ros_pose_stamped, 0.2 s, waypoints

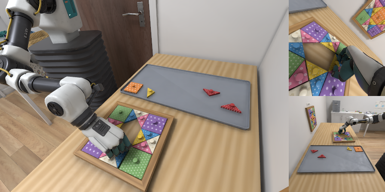R 466 -590 21, 0 0 -100, 96 -27 0, 10, tips 18 29 106, 17 65 108, 6 43 72, -10 40 64, -22 39 58. Base. Camera 639 -799 440, -20 73 -65, 98 17 -11
pose: {position: {x: 0.4661, y: -0.5897, z: 0.0209}, orientation: {x: -0.798, y: -0.602, z: 0.000, w: 0.001}}
gripper: {position: 0.0102}
thumb: {thumb_x: 0.0177, thumb_y: 0.0288, thumb_z: 0.1061}
index: {index_x: 0.0174, index_y: 0.0649, index_z: 0.1081}
middle: {middle_x: 0.0062, middle_y: 0.0431, middle_z: 0.0720}
ring: {ring_x: -0.0097, ring_y: 0.0403, ring_z: 0.0636}
little: {little_x: -0.0217, little_y: 0.0394, little_z: 0.0578}
base: {forward: 0.0000, left: 0.0000, turn_left: 0.000}

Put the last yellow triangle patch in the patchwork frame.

pose: {position: {x: 0.4660, y: -0.5892, z: 0.0238}, orientation: {x: -0.798, y: -0.602, z: 0.000, w: 0.001}}
gripper: {position: 0.0104}
thumb: {thumb_x: 0.0176, thumb_y: 0.0289, thumb_z: 0.1059}
index: {index_x: 0.0173, index_y: 0.0649, index_z: 0.1080}
middle: {middle_x: 0.0061, middle_y: 0.0433, middle_z: 0.0734}
ring: {ring_x: -0.0097, ring_y: 0.0403, ring_z: 0.0653}
little: {little_x: -0.0217, little_y: 0.0394, little_z: 0.0591}
base: {forward: -0.0002, left: 0.0001, turn_left: 0.000}
